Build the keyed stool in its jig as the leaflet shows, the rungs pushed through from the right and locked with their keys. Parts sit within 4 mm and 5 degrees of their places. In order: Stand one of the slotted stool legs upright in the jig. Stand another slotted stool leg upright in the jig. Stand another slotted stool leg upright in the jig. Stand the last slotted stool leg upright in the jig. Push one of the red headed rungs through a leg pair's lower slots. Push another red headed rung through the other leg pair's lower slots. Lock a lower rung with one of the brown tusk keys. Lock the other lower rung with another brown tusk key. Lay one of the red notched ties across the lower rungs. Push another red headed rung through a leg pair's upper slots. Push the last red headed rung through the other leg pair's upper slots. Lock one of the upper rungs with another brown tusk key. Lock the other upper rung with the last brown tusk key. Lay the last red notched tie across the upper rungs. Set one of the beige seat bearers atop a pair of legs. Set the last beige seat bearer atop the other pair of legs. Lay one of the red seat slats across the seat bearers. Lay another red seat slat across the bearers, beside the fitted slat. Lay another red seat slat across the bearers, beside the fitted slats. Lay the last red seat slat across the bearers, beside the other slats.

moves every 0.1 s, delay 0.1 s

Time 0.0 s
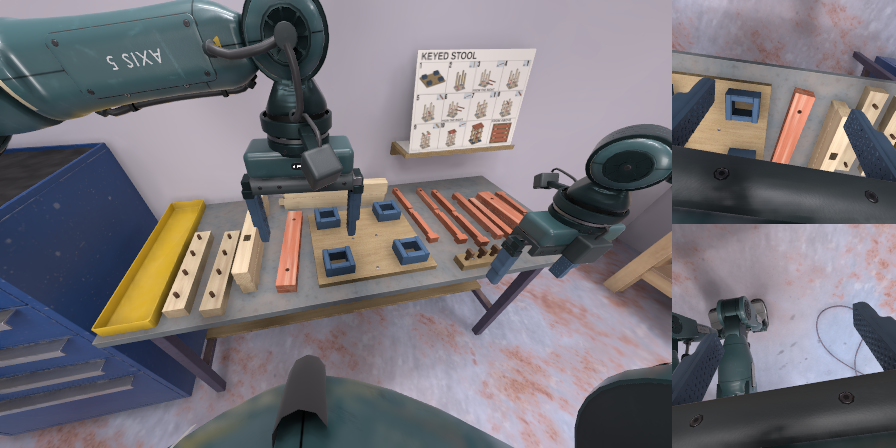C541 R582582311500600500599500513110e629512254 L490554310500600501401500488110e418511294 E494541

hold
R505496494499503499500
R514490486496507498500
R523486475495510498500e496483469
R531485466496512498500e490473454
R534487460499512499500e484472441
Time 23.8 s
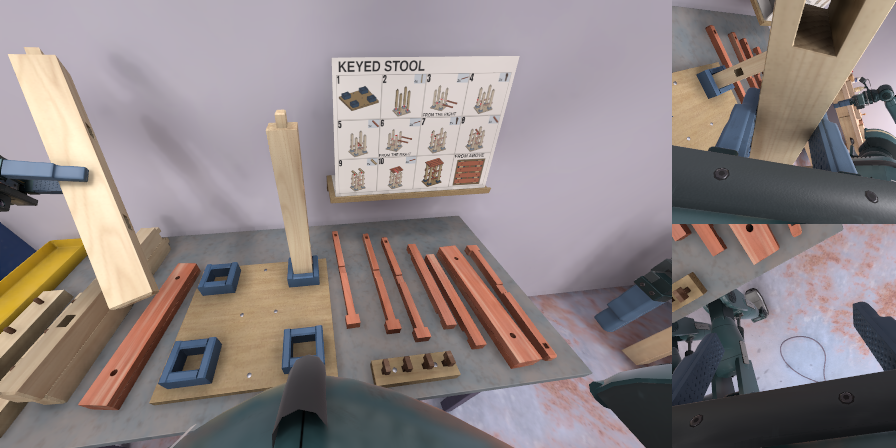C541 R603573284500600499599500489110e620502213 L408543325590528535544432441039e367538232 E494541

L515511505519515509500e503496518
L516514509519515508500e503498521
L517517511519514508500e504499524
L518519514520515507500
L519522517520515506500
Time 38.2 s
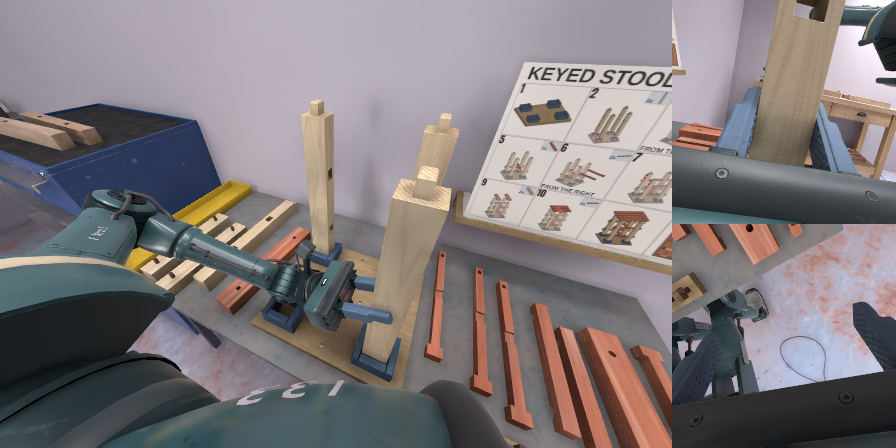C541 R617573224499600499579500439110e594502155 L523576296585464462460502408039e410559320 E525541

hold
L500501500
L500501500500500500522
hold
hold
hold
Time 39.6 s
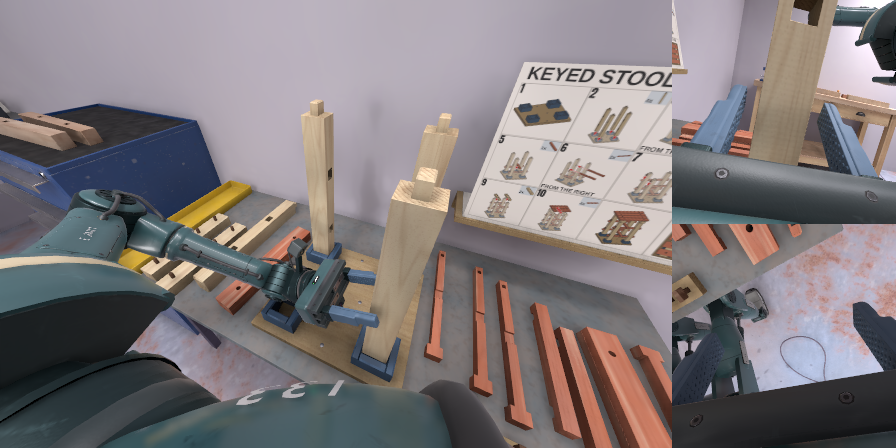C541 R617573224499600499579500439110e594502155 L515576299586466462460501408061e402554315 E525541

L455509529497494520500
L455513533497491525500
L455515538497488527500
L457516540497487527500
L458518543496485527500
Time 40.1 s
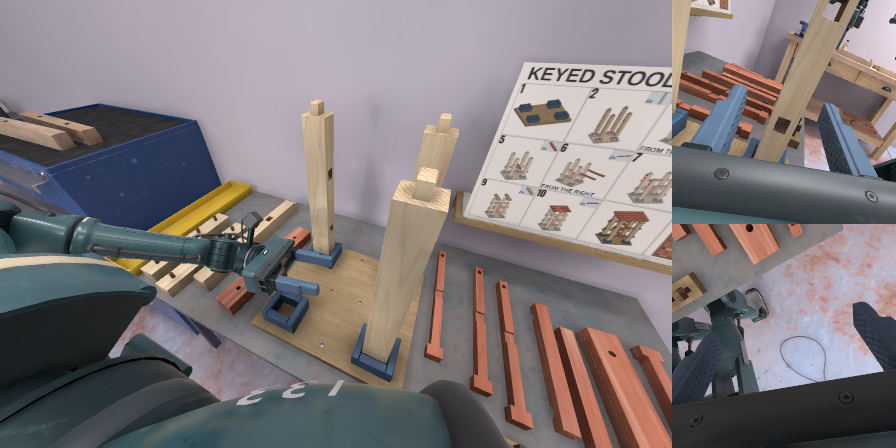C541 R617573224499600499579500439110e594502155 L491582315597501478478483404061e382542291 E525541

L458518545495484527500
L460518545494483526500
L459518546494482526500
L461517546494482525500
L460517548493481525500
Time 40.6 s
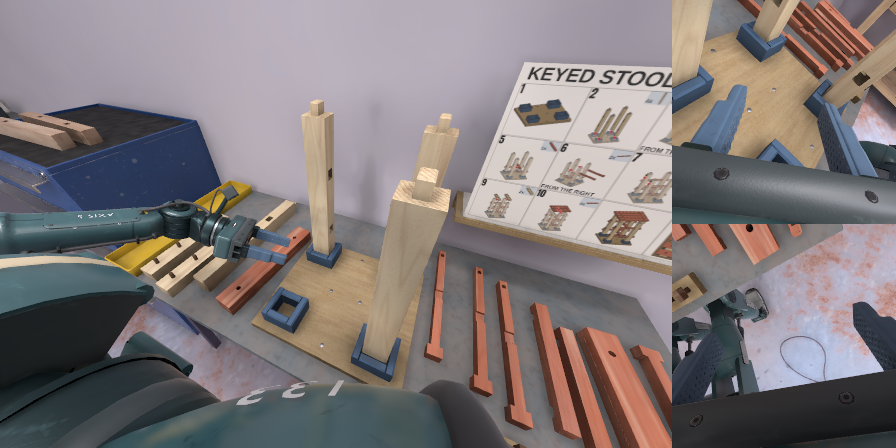C541 R617573224499600499579500439110e594502155 L469591338589545503518472406061e378539281 E525541

L461517549493479524500
L461517550493478524500
L463515549493478524500
L463515550494477524500
L464514550495476524500
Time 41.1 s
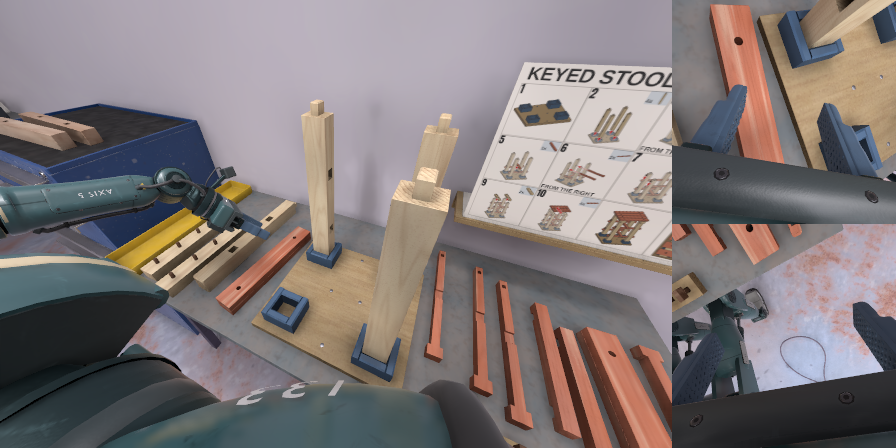C541 R617573224499600499579500439110e594502155 L448599364557579523562477425061e381539289 E525541

L466512546496476523500
L474509537497479520500
L482506525499484515500e513504522
L491503513500491509500e507500513
hold
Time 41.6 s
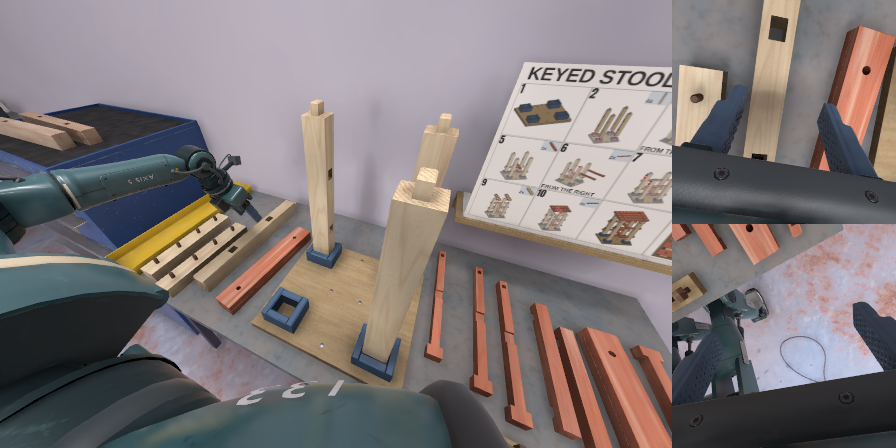C541 R617573224499600499579500439110e594502155 L434604382518593532589499453061e387543301 E525541

hold
L501501499
hold
hold
L501501500
L501501499
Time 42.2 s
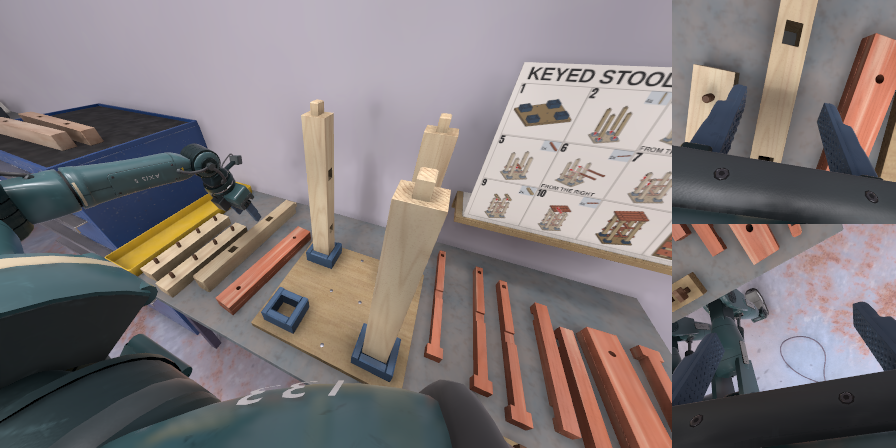C541 R617573224499600499579500439110e594502155 L434604383516593532589500454061e387542301 E525541

hold
hold
hold
L499513500
L499526500
L499535500499500500500
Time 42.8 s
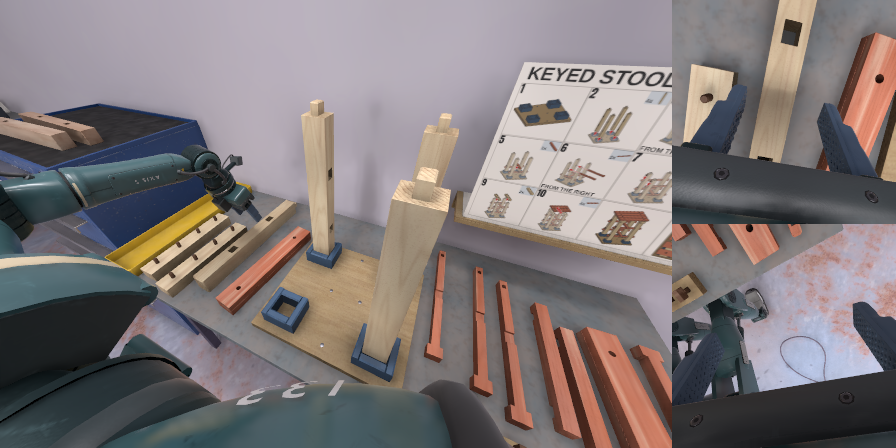C541 R617573224499600499579500439110e594502155 L434607383516593532589500454061e388543302 E525541

L499536501
L499535500
L500532500
L500525500
L500517500
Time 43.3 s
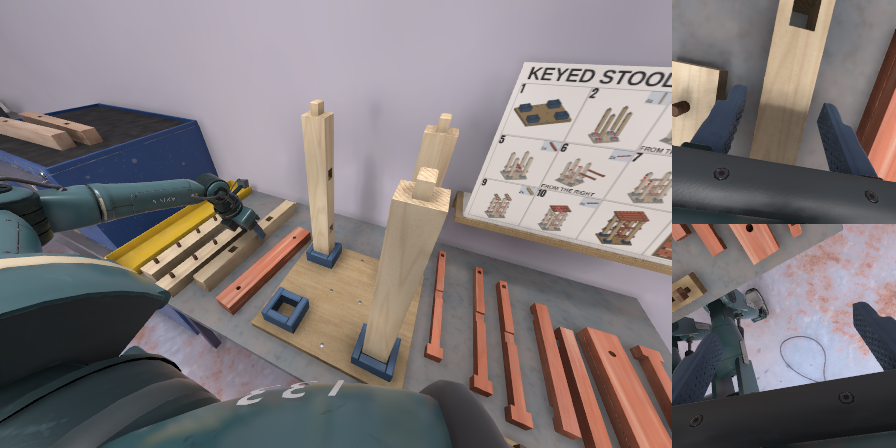C541 R617573224499600499579500439110e594502155 L433625383516594531589500454061e391547305 E525541

L500508500
hold
hold
L500499500500500500460
L500499500500500500460
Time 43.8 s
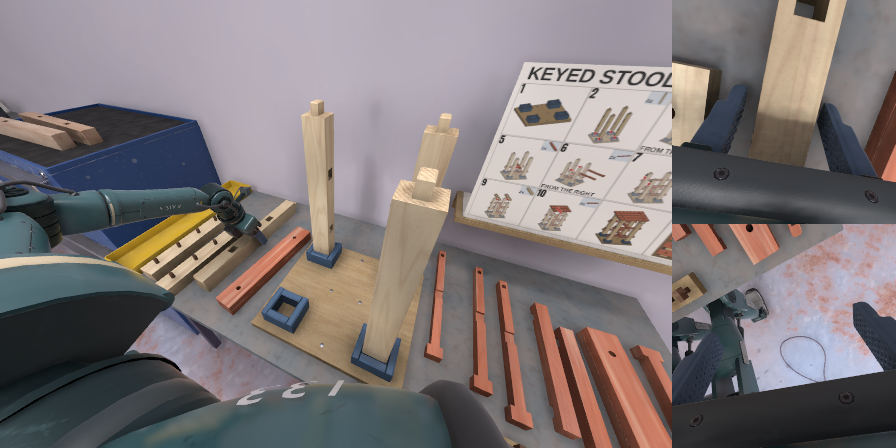C541 R617573224499600499579500439110e594502155 L434628383516594531589500454061e391548305 E525541

L500500500500500499460
L500500500500500499460
L499500500500500500460
hold
hold
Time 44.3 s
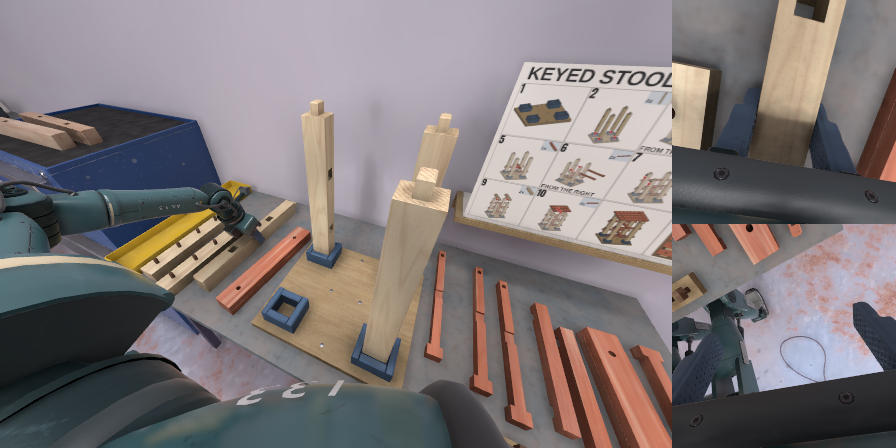C541 R617573224499600499579500439110e594502155 L434628383516594531589500454039e391548305 E525541

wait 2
L500489500
L499477499
L500464497500503497500
L498459491499506494500
L494458481499510489500
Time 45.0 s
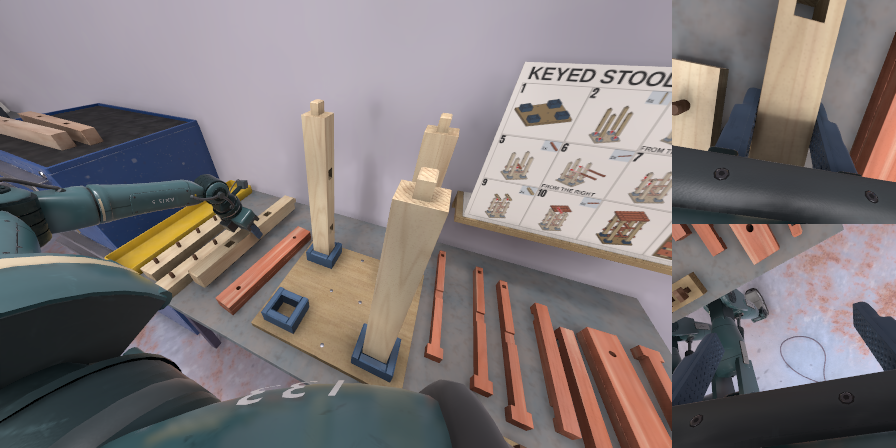C541 R617573224499600499579500439110e594502155 L433618381519593530588497452039e387544301 E525541

L492460471499514485500
L490462466499517483500
L492464465499517482500
L494466464500517481500e485492467
L496467464501516481500e489495470
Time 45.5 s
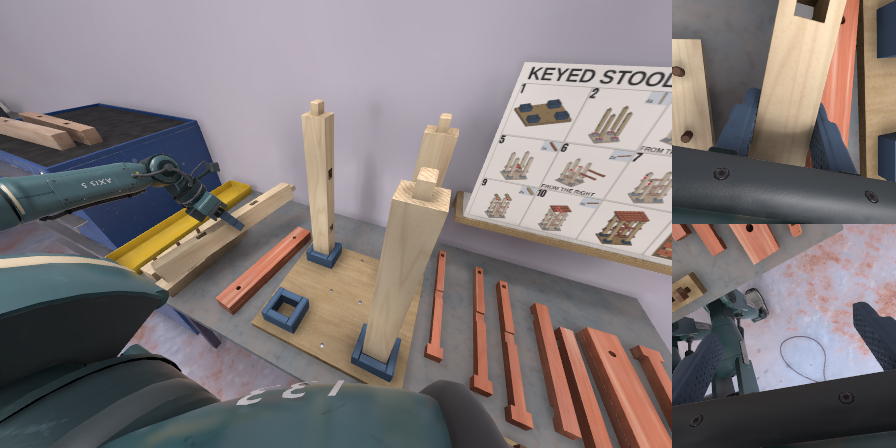C541 R617573224499600499579500439110e594502155 L429599366551584519567475430039e378538283 E525541

L498468466502515481500e491499473
L500469466502515481500
L504469467503515480500
L507469468503515480500
L511469470504514480500
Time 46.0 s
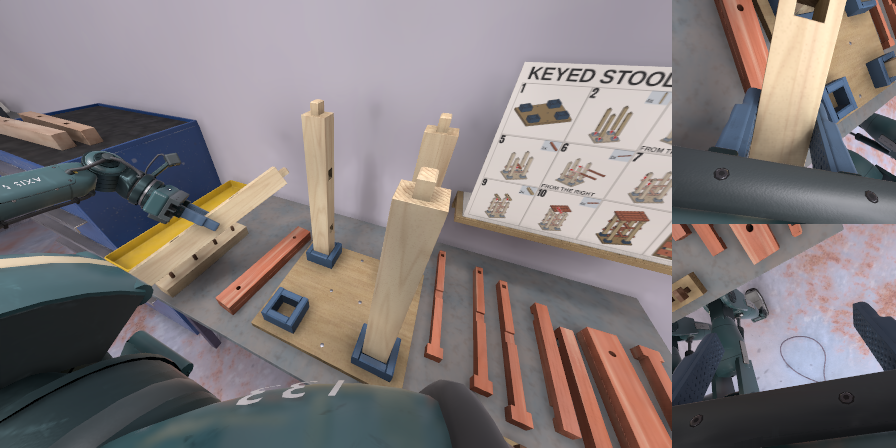C541 R617573224499600499579500439110e594502155 L430583348579560505534462414039e375538271 E525541

L514470471504514480500
L518471472504514479500
L521473473504513479500
L525474474505512479500
L528476475506511479500
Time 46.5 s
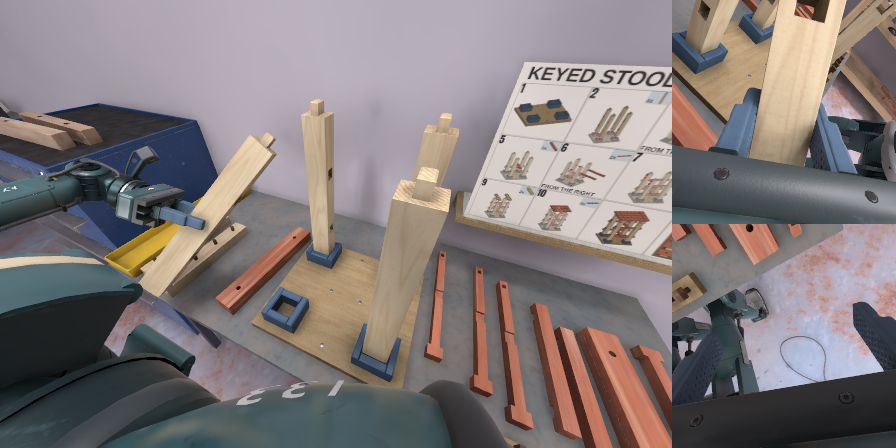C541 R617573224499600499579500439110e594502155 L439569334595529488499465406039e375539267 E525541

L532479477506511478500
L536482479505510478500e502508509
L539486480505509478500
L541489481505508478500
L541496484505507478500
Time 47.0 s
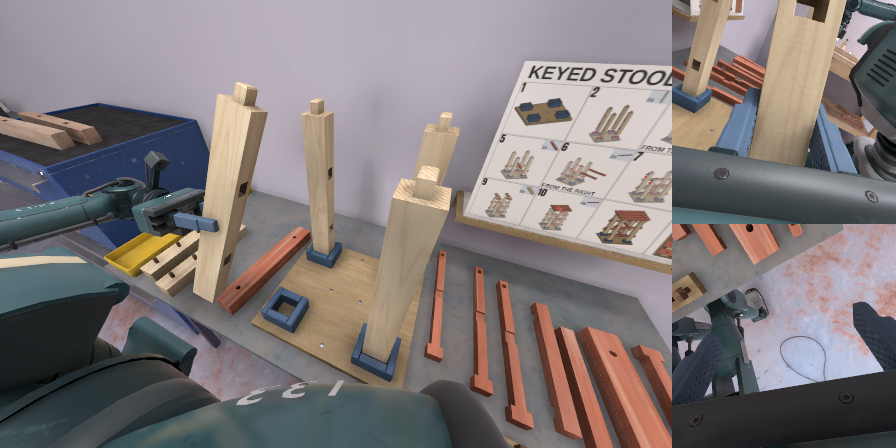C541 R617572224499600499579500439110e594502155 L457559323596492471470483406039e376542274 E525541

L540503486505506478500
L530510491504504482500
L519512494502502487500
L508509497501501493500
L502503499
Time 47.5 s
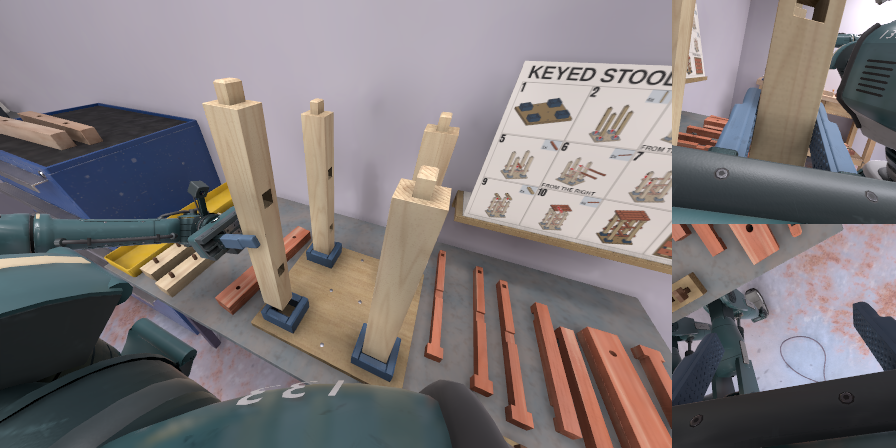C541 R617572224499600499579500439110e594502154 L472562318586465463460501408039e382543292 E525541

hold
hold
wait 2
L500498499
hold
L500498500
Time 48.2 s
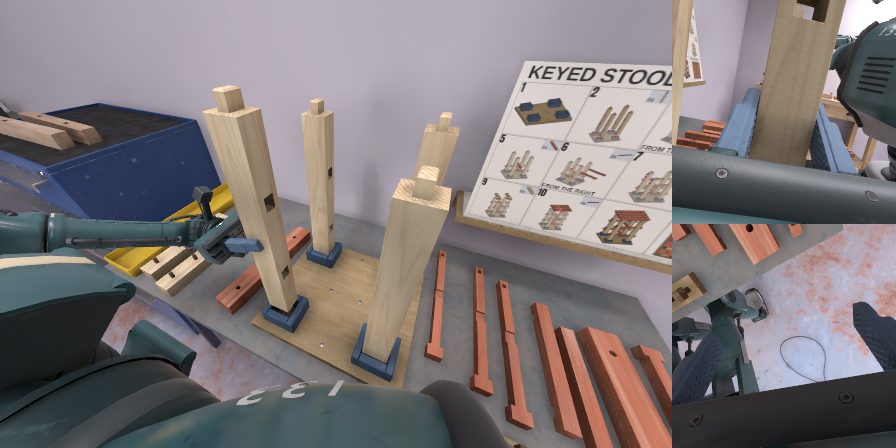C541 R617572224499600499579500439110e594502155 L473563318586465462460501408039e382543292 E525541

hold
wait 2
L500502499
L500506498
L500509499
L500509500
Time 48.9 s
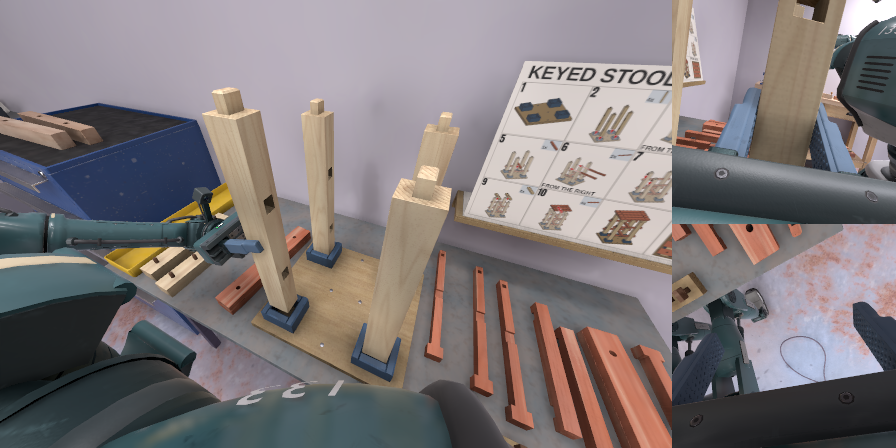C541 R617572224499600499579500439110e594502155 L472564317586465462460502408039e382543293 E525541

L500510500
L500513499
L500516499
L500517500
L500515500
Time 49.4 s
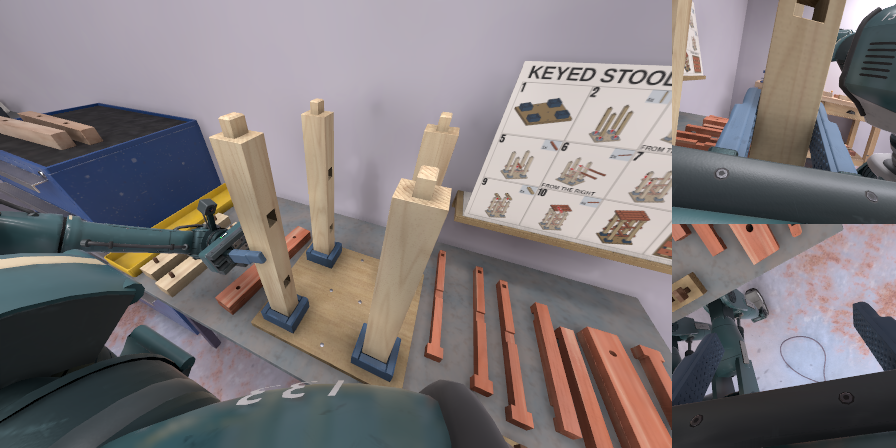C541 R617572224499600499579500439110e594502155 L472571318586465462460502408039e385544297 E525541

L501513499
L501507500
hold
L500503500
hold
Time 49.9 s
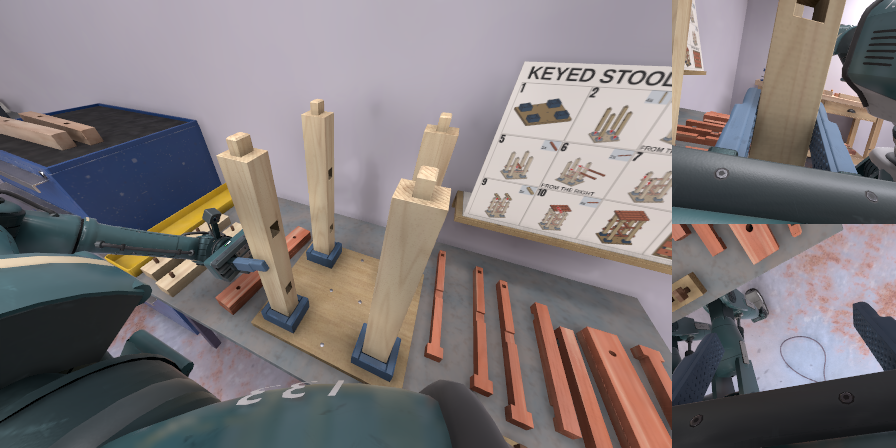C541 R617572224499600499579500439110e594502155 L472575318585464462460502408039e386544299 E525541

hold
L500501500
L500500500500500500522
hold
hold
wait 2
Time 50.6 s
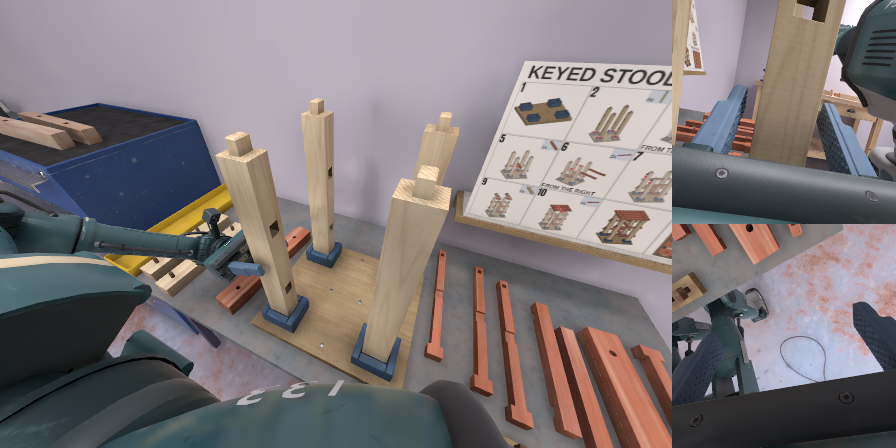C541 R617572224499600499579500439110e594502155 L472575318585464462460502408061e386544299 E525541

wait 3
E492500
E470500
E436500
E402500
E376500
E365500
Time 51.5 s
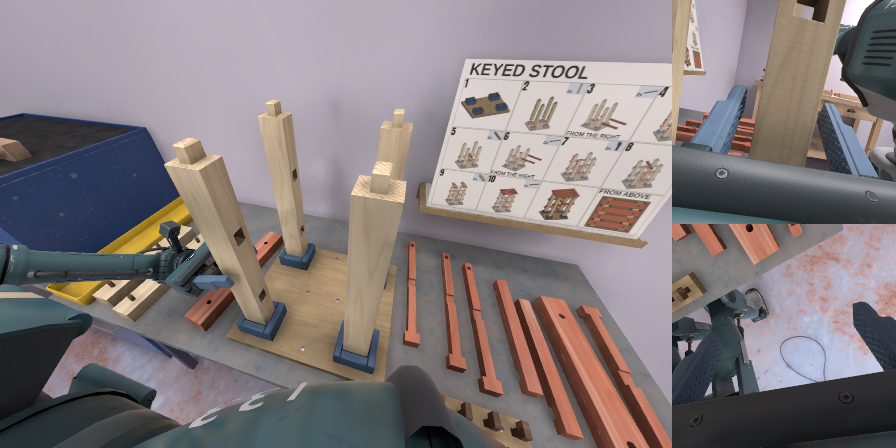C541 R614572255499600499593500462110e611502182 L450575307592464486486502401061e372544266 E510541

E372500
E394500
E429500
hold
hold
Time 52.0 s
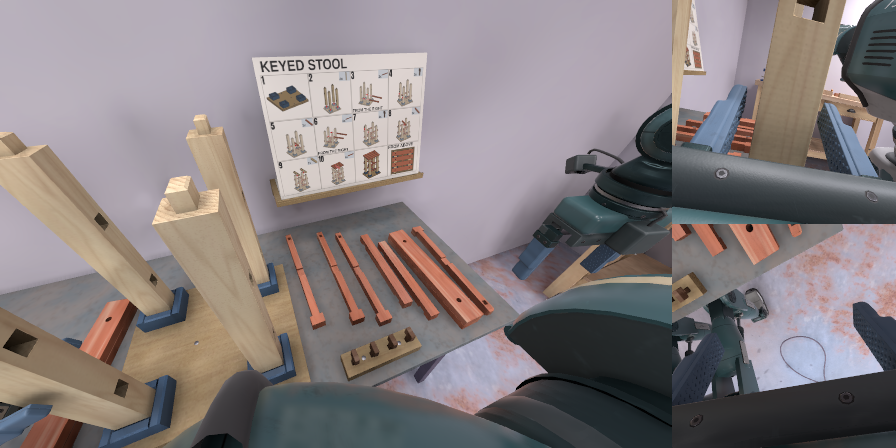C541 R582572312500600499598500518110e619502248 L416575266585464538542502409061e373544190 E477541

hold
hold
hold
hold
R500511507498498507460 L486500494
R500523515496496514460 L474500487500500502500
